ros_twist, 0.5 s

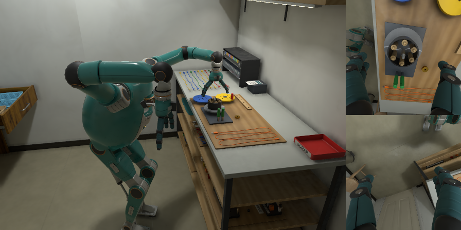R 367 -485 296, 0 0 -100, 0 100 0, 126, tips 0 -75 146, 12 74 147, -12 74 147. L 492 312 152, 1 0 -100, 90 43 1, 126, tips 0 84 140, 12 -82 142, -12 -82 142. Base. Camera 592 -1274 785, -21 87 -45, 97 22 -2

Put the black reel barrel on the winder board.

right_twist: {linear: {x: 0.000, y: 0.000, z: 0.000}, angular: {x: 0.00, y: 0.00, z: 0.00}}
right_gripper: {position: 0.126}
right_thumb: {thumb_x: 0.000, thumb_y: 0.000, thumb_z: 0.000}
right_index: {index_x: 0.000, index_y: 0.000, index_z: 0.000}
right_middle: {middle_x: 0.000, middle_y: 0.000, middle_z: 0.000}
left_twist: {linear: {x: -0.003, y: -0.001, z: -0.047}, angular: {x: 0.00, y: 0.00, z: 0.00}}
left_gripper: {position: 0.121}
left_thumb: {thumb_x: 0.000, thumb_y: -0.029, thumb_z: 0.011}
left_index: {index_x: 0.000, index_y: 0.031, index_z: 0.009}
left_middle: {middle_x: 0.000, middle_y: 0.030, middle_z: 0.010}
cmd_vel: {linear: {x: 0.000, y: 0.000}, angular: {z: 0.000}}
